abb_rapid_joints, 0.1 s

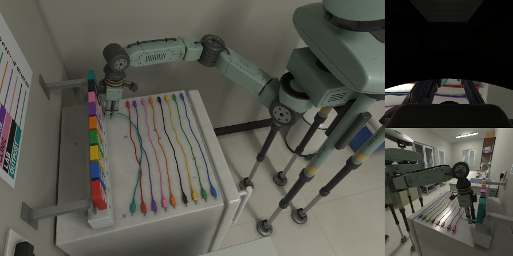R joints 58 100 -81 74 93 -87 17, 852 -208 48, 26 1 -97, 0 -100 -1, 22. Torso joints 576. Base. Camera 761 526 821, -20 -59 -78, -96 26 5
MoveAbsJ [58.1,100.1,-81.4,74.1,93.5,-86.6,17.4], vmax, fine, tool0;
g_MoveTo 22.1;
Set_torso [575.7];
Set_base [0.0,0.0,0.0];

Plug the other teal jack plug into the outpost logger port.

MoveAbsJ [58.3,100.3,-81.2,74.2,93.6,-86.7,17.5], vmax, fine, tool0;
Set_base [-0.1,-0.2,0.0];
